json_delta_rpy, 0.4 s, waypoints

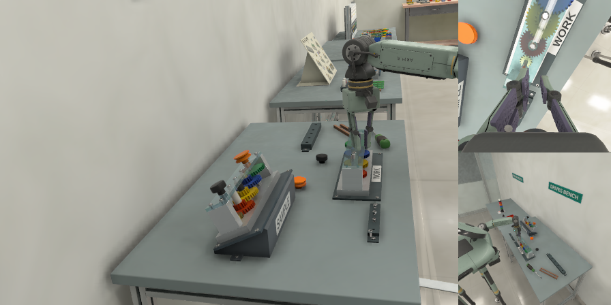R 622 98 143, 0 0 -100, -99 -12 0, 18. Base. Camera 915 1337 568, 5 -95 -32, -99 -2 -11

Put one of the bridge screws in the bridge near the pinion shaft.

{"arm": {"position": {"x": 8.2, "y": 90.2, "z": -20.0}, "rotation": {"roll": 0.2, "pitch": 0.1, "yaw": 20.6}}, "base": {"forward": -0.4, "left": 0.4, "turn_left": 0.0}}
